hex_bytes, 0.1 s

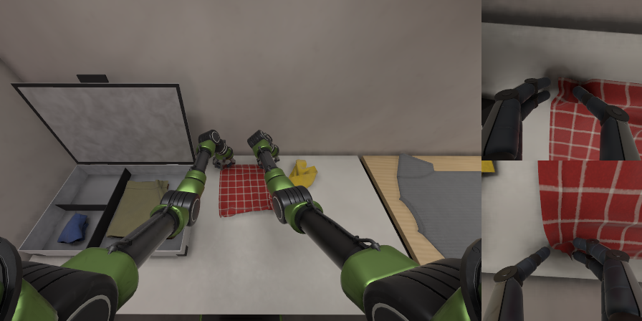R 146 803 596, 0 100 9, -98 1 -18, 35, tips 0 -27 145, 12 25 146, -12 25 146. L -94 805 594, -11 99 12, 99 12 0, 34, tips 0 26 145, 12 -25 147, -12 -25 146. Base. Head 0 52. Camera 829, 0 79 61, 100 0 0

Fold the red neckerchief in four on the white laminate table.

800800800800800800B93800800800800800800800800800800800800800800800BB1800800800800800800800800800800800800800800
